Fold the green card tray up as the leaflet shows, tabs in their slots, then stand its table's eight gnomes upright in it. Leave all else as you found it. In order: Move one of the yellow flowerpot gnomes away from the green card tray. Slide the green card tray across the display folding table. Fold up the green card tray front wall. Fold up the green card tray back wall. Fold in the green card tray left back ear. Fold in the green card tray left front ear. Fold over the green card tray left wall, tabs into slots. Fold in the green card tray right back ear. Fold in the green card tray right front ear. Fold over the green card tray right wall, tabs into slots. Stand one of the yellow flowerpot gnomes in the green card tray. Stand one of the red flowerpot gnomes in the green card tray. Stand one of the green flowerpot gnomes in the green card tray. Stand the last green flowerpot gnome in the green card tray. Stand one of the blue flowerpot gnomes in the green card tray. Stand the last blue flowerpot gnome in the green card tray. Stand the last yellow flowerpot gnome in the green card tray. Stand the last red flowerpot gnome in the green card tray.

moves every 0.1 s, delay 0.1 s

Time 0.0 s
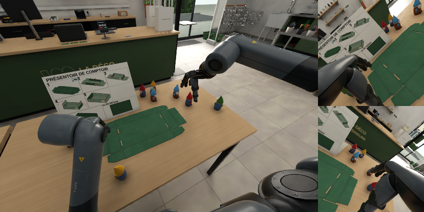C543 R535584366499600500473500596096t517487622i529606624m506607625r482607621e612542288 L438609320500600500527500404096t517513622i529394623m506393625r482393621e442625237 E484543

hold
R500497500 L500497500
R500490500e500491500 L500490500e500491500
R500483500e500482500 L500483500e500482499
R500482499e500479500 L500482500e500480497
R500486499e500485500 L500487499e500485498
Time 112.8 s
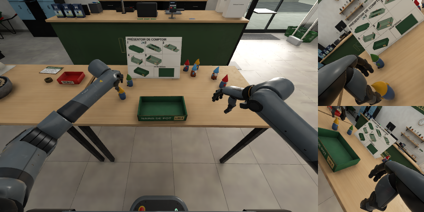C548 R576609350496599510463489592062t517507624i527585625m506586625r484586621e618587243 L436621401500599510501510401055t517490624i527419625m506418625r484418621e404588289 E500548

Re502496500 L500525499i500505500m500505500r500505500e503507496
L500516500t500496500i500505500m500505500r500505500
Lt500496500i500505500m500505500r500505500
Lt500496500i500505500m500505500r500505500
Lt500495500i500504500m500505500r500505500
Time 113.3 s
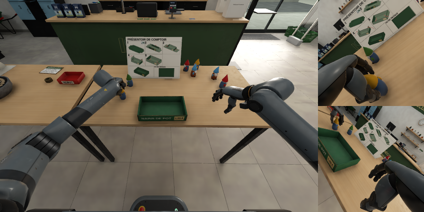C548 R576609350496599510463489592062t517507624i527585625m506586625r484586621e619586243 L437632401500599510501510401042t517485624i526426625m506426625r485425621e405591287 E500548

Lt500500499i500499500m500505500r500506500
Lt500499500i500501500m500501500r501506500
Lt500492499i500504499m500501499
Lt501485498i499507499m500502499
Lt501487498
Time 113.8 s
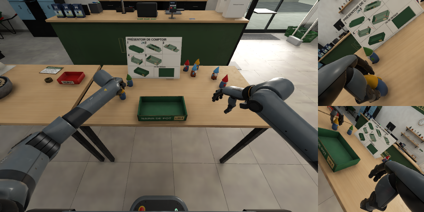C548 R576609350496599510463489592062t517507624i527585625m506586625r484586621e619586243 L437631401500599510501510401039t517484624i526428625m506429625r486433621e405591287 E500548

Lt501487498i499507499m500505499r500501500
L500496500i499508498
L501476499i499509498
L504456499t502487498
L517454495t502486498
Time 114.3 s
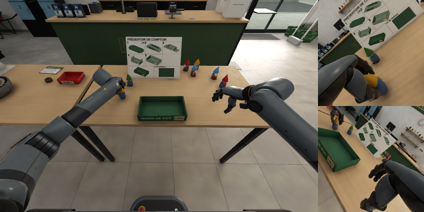C548 R576609350496599510463489592062t517507624i527585625m506586625r484586621e619586242 L437628401500599510501510401037t516482624i526428625m506429625r486435621e404590287 E500548

L532465491t502484497i499509498m500505498
L545479488500500500500t502483497i499510498m500506498
L551490487
L554497486e518504510
L554498486
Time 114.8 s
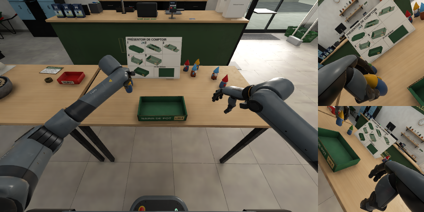C548 R576609350496599510463489592062t517507624i527585625m506586625r484586621e619586243 L455612396500599511501511401036t516482624i526429625m506429624r486435621e408588292 E500548

L553498486
L553497486
L554497486
L554498486
L553498486e530498510
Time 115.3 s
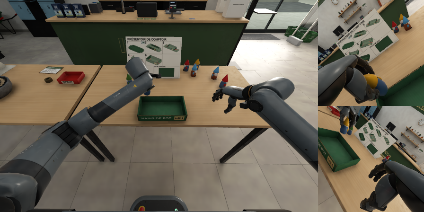C548 R576609351496599510463489592062t517507624i527585625m506586625r484586621e619586243 L484610388500599510501510401036t516482624i526429625m506429624r486435621e422590297 E500548

L552500486e530497509
L546509488500501500500
L536522491
L520536495
L507543498500500499500
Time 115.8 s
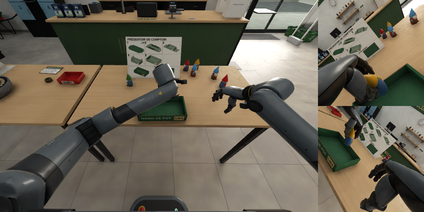C548 R576609351496599510463489592062t517507624i527585625m506586625r484586621e619586243 L509615382499599510500510401036t516482624i526429625m506429624r486435621e437591301 E500548

L500537500
L499525500
L499512499
L499504499
Lt503483497
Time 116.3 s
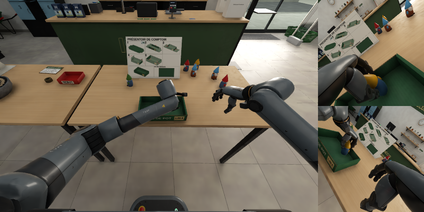C548 R576609350496599510463489592062t517507624i527585625m506586625r484586621e619586243 L511631381500599510500510401036t516482624i526429625m506429624r486435621e439596297 E500548

hold
Lt502488498i499508499m500504499
L500500500t500496500i500503500m500501500
L500499500t499501500i500499500m500499500r500499500
Lt500501500m500499500r500498500
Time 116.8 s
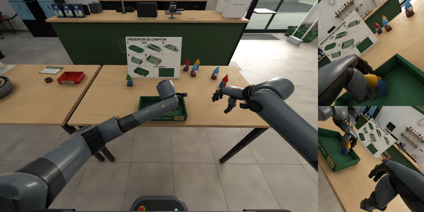C548 R576609351496599510463489592062t517507624i527585625m506586625r484586621e619586243 L511630381500599510500510401038t517483624i526428625m506429625r486435621e438596297 E500548

L500497500t500502500i500498500m500498500r500497500
L500494500t500502500i500498500m500498500r500497500
L500488500t500505500i501494500m500493500r499493500e498494504
L500472500t500509500i501489500m500488500r499485500e498489508
L498457499i501490500m500489500e498486510
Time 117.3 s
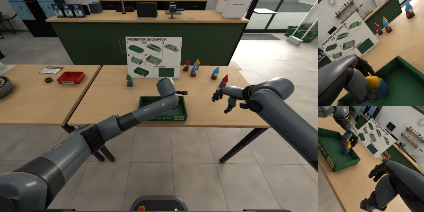C548 R576609351496599510463489592062t517507624i527585625m506586625r484586621e619586243 L511627381500599510500510401047t516487624i526423625m506423625r485428621e438595298 E500548

L491453496500501500500t501504500r499488500
L481459493500503500500
L466475489500504500500
L455492486500505500500
L449500484499506501500
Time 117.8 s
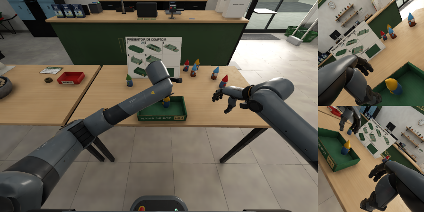C548 R576609351496599510463489592062t517507624i527585625m506586625r484586621e618586243 L500608378501599511496511401062t517492624i527415625m506414625r484414621e430591299 E500548

L449501483499506501500e453505476
L451501483500506500500
L452501484500507500500
L451502484499507500500
L450502483499506500500
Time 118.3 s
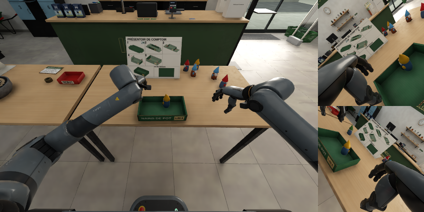C548 R576609351496599510463489592062t517507624i527585625m506586625r484586621e619586243 L474608369502599511484511402062t517492624i527415625m506414625r484414621e406594286 E500548

L450501483499506500500
L451500484499506501500
L451501484500506501500e468485462
L451501484500506500500
L451501483499506500500
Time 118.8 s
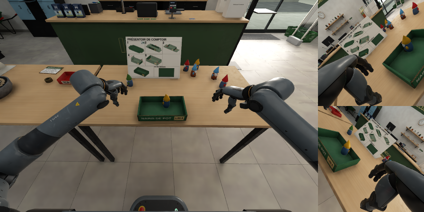C548 R576609351496599510463489592062t517507624i527585625m506586625r484586621e619586243 L447609360503599511472511405062t517492624i527415625m506414625r484414621e387590266 E500548

L452501483499506500500
L451501484500506500500
L454501485500506500500
L472500491
L490500497499501501500
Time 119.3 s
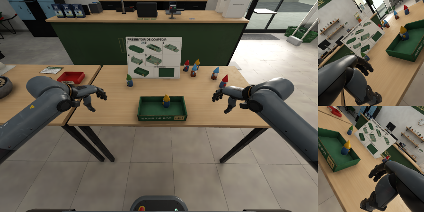C548 R576609351496599510463489592062t517507624i527585625m506586625r484586621e619586243 L422609352505599510462511408062t517492624i527415625m506414625r484414621e376581245 E500548

hold
hold
hold
hold
B500500498
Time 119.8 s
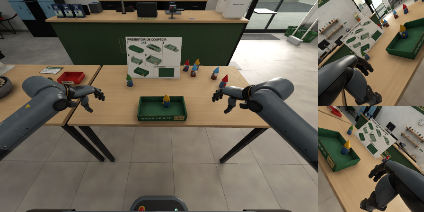C548 R576609351496599510463489592062t517507624i527585625m506586625r484586621e619586243 L421609352504599510462510408062t517492624i527415625m506414625r484414621e376580243 E500548

B500500492
B500500482
B500500471
R502500499 L502500500 B500500461
L502500501 B500500453
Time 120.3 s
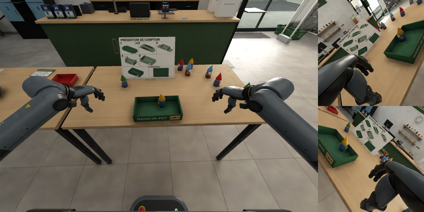C548 R576609350496599510463489592062t517507624i527585625m506586625r484586621e619586244 L421609352504599510462510408062t517492624i527415625m506414625r484414621e376580242 E500548

B500500445
B500500438
B500500432
R501500499 L501499500 B500500427
B500500423
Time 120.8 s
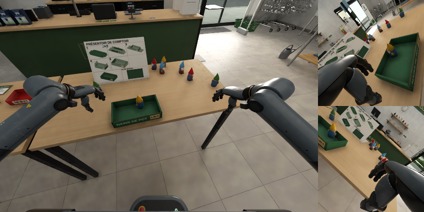C548 R577609350496599510463489592062t517507624i527585625m506586625r484586621e618586246 L421609352504599510462510408062t517492624i527415625m506414625r484414621e375580241 E500548

B500500420
B500500418
B500500417
B500500417
B500500419
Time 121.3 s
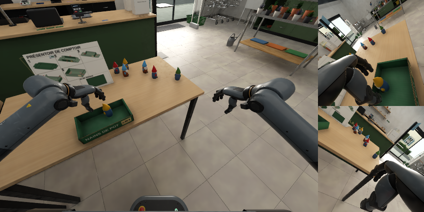C548 R577609350496599510463489592062t517507624i527585625m506586625r484586621e618586246 L421609352504599509462510408062t517492624i527415625m506414625r484414621e375580240 E500548

B500500423
B500500427
B500500432
B500500438
B500500445
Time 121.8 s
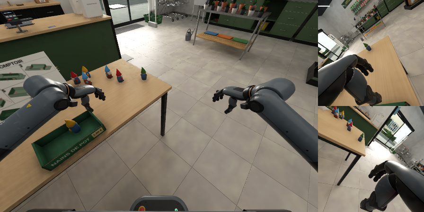C548 R577609350496599510463489592062t517507624i527585625m506586625r484586621e618586245 L421609352504599509462510408062t517492624i527415625m506414625r484414621e375580241 E500548

B500500453
R499500500 L499500499 B500500462
B500500471
R499499501 B500500481
R499499501 L499500500 B500500490
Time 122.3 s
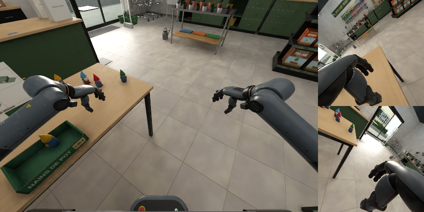C548 R576609350496599510463489592062t517507624i527585625m506586625r484586621e618586243 L421609352504599510462510408062t517492624i527415625m506414625r484414621e376580243 E500548

L498500499 B504500498
R499500500 B513500500
L500501501 B526500501
B539500500
B550500500
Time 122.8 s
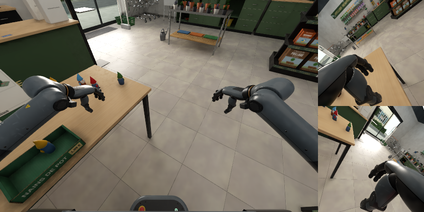C548 R576609351496599510463489592062t517507624i527585625m506586625r484586621e619586242 L421608352504599510462511408062t517492624i527415625m506414625r484414621e376580243 E500548

B557500500
B562500500
B564500500
B562500500
B558500500
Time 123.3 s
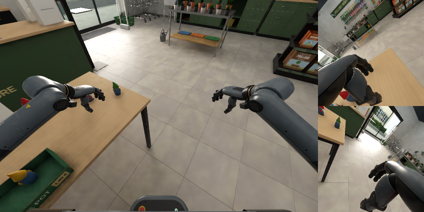C548 R576609350496599510463489592062t517507624i527585625m506586625r484586621e619586239 L421609352504599510462510408062t517492624i527415625m506414625r484414621e376580240 E500548

B551500500
B541500500
B529500500
B516500499
B504500501
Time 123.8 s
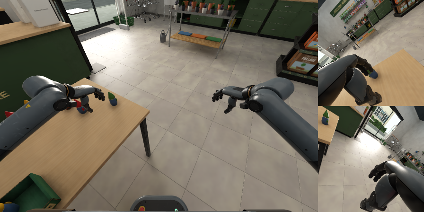C548 R576609350496599509463490592062t517507624i527585625m506586625r484586621e619586241 L421609351504600509462510408062t517492624i527415625m506414625r484414621e376580242 E500548

B499500507
B499500516
B500500526
R498501502 B500500534
L498501500 B500500541
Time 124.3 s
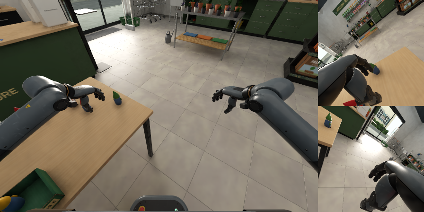C548 R576609350496599510463489592062t517507624i527585625m506586625r484586621e619586241 L421609352504599510462510408062t517492624i527415625m506414625r484414621e376580245 E500548

R499499500 B500500548
B500500555
B500500561
B500500566
R499500500 B500500571
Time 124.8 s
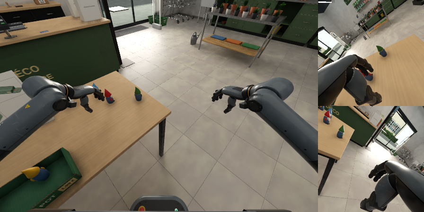C548 R576609351496599510463489592062t517507624i527585625m506586625r484586621e619586240 L421609351504599510462510408062t517492624i527415625m506414625r484414621e376580246 E500548

L499499499 B500500575
B500500579
B500500582
B500500584
B500500585
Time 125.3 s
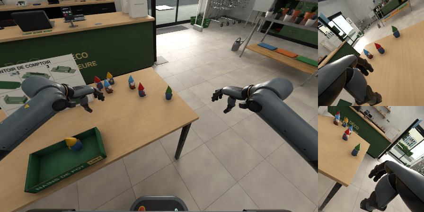C548 R576609351496599510463489592062t517507624i527585625m506586625r484586621e619586239 L420609351504599510462510408062t517492624i527415625m506414625r484414621e377580247 E500548

B500500585
B500500584
B500500583
R500500500 B500500580
B500500577
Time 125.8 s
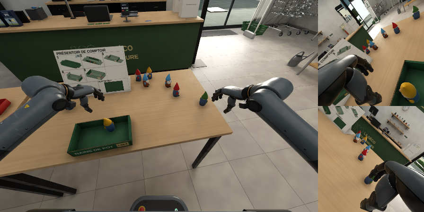C548 R576609351496599510463489592062t517507624i527585625m506586625r484586621e619586239 L420609351504599510462510408062t517492624i527415625m506414625r484414621e377580247 E500548

B500500572
B500500567
B500500562
B500500556
R501500499 L501500500 B500500549
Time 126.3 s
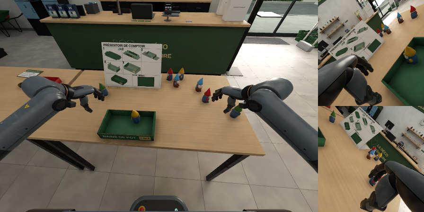C548 R576609351496599510463489592062t517507624i527585625m506586625r484586621e619586240 L420609351504599510462510408062t517492624i527415625m506414625r484414621e376580246 E500548

B500500541
B500500533
B500500526
R501500500 L501499501 B500500518
R502500499 L502500501 B500500509
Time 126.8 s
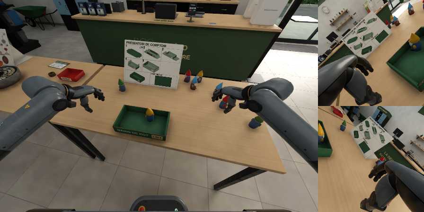C548 R576609351496599510463489592062t517507624i527585625m506586625r484586621e619586242 L421609351504599510462510408062t517492624i527415625m506414625r484414621e376580244 E500548

hold
hold
L500499500
hold
hold
hold
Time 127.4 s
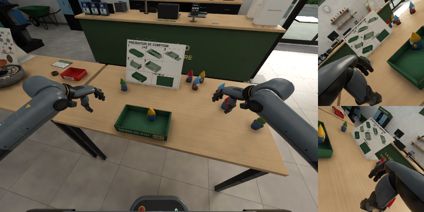C548 R576609350496599510463489592062t517507624i527585625m506586625r484586621e619586242 L421609352504599510462510408062t517492624i527415625m506414625r484414621e376580244 E500548

R513501514500508500500 L505500522501497500500
R526502527500516500500 L510500544503493499500
R531504535500520500500 L513501555504492499500
R531504535500520500500 L513502554504492499500
R531502532501520499500 L512501552504492499500
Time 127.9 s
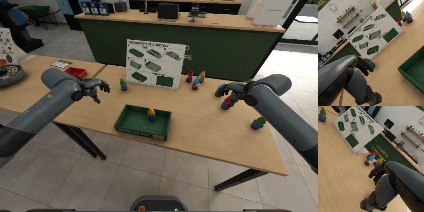C548 R587611361498599510485490598062t517507624i527585625m506586625r484586621e617587248 L425609369504599513470514405062t517492624i527415625m506414625r484414621e380583257 E500548

R531502531501520499500 L512500552504492499500
R531503533501520500500 L513500553505492499500
R529503532500519500500 L513501554505492500500
R519501520500512499500 L513502553504492500500
L512501552504492499500
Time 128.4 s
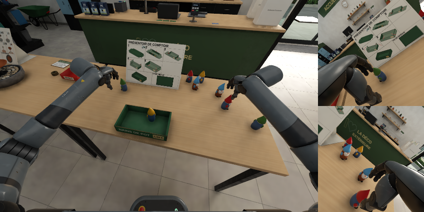C548 R602612378501600509519491598062t517507624i527585625m506586625r484586621e613588262 L432610398503598520484520403062t517492624i527415625m506414625r484414621e395587280 E500548

R501499499501501499500 L512500552505491499500
L512500548505492499500
L509501531503495500500
hold
hold
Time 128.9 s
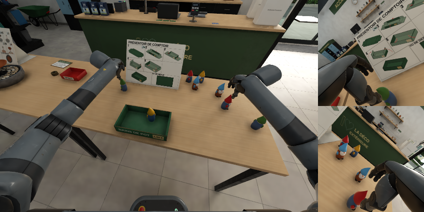C548 R603612378502599510521490597062t517507624i527585625m506586625r484586621e612588263 L437610420501597525496525403062t517492624i527415625m506414625r484414621e413583298 E500548

hold
hold
hold
R501501501 L501501501
L500501501
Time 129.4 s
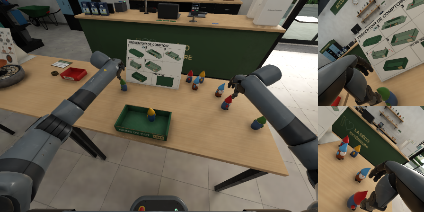C548 R603612378502599510521490597062t517507624i527585625m506586625r484586621e612588263 L437610420501597525496525403062t517492624i527415625m506414625r484414621e414583298 E500548

L500500501
hold
hold
hold
R503515500t500504500i500495500m500495500r500495500
R506530499
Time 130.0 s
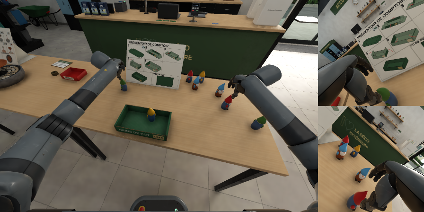C548 R603612379502599510521489597062t517507624i527585625m506586625r484586621e612588263 L437610421501597526496526403062t517492624i527415625m506414625r484414621e414583298 E500548

R505535499i500495500m500495500r500495500
R503530500t500503500i500495500m500495500r500495500
R501527500t500504500i500495500m500495500r500495500
R499524500i500495500m500495500r500495500
R500515499t500504500i500495500m500495500r500495500
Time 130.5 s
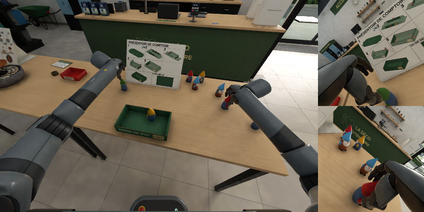C548 R605629378502599510521490597048t517513624i526577625m506577625r485577621e610594261 L437610421501597526496526403062t517492624i527415625m506414625r484414621e414583298 E500548

R500506499t500504500i500495500m500495500r500495500
Rt500504500i500495500m500494500r500494500
Rt500505500i500495500m500494500r500494500
Rt500500499i500499500m500494500r501494500
Rt501507499i500497499m500499499
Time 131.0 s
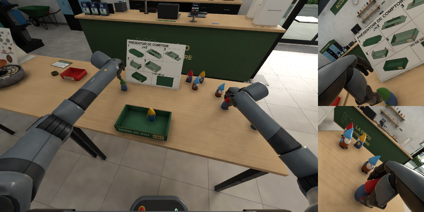C548 R605632378502599510521490597038t517516624i526571625m506570625r485569621e609595260 L437610421501597526496526403062t517492624i527415625m506414625r484414621e414583298 E500548

Rt501514498i500494499m500499499
Rt501517497i499493498m500498498
Rt501515498
Rt501515497i499490498m500494498r500498500
hold
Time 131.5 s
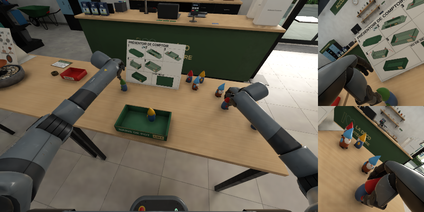C548 R605632378502599510521490597036t516518623i526572625m506571624r486566621e609595260 L437610421501597525496526403062t517492624i527415625m506414625r484414621e414583298 E500548

hold
R500498500t502515498
Rt502516498i499490498
hold
Rt503517497m500494499
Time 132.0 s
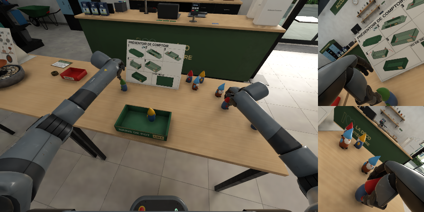C548 R605632378502599510521490597036t516518624i526571625m506571624r486564621e609595260 L437610421501597525496526403062t517492624i527415625m506414625r484414621e414583298 E500548

hold
hold
R499476499
R496454498
R482449494
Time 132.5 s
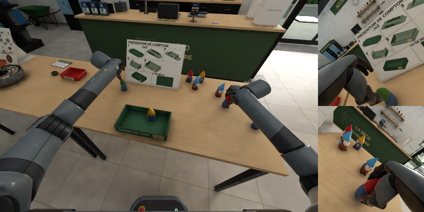C548 R605625378502599510521489597036t517518624i526571625m506571625r486564621e609594260 L437610420501597525496525403062t517492624i527415625m506414625r484414621e414583298 E500548

R467461488e505491503
R456474485
R450485483
R446490482500500501500
R446491482
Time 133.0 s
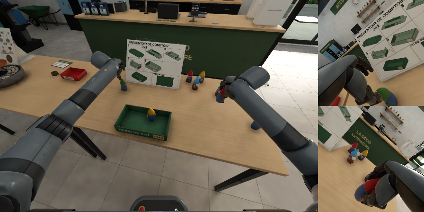C548 R584610371503599510521489597036t517518624i526571625m506571625r486564621e611591262 L437610421501597525496525403062t517492624i527415625m506414625r484414621e414583298 E500548

R446491482
R446491483
R446491483
R447491482e483505520
R447491482e481504522
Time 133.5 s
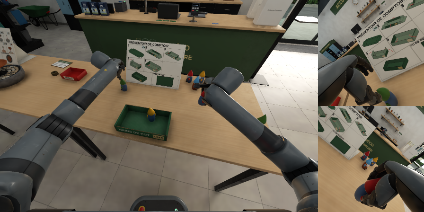C548 R555605362502599510521489597036t517518624i526571625m506571625r486564621e604596268 L437610421501597525496525403062t517492624i527415625m506414625r484414621e414583298 E500548

R447491482e477504524
R447491482500500501500e473504525
R447492483
R447492483
R447493483
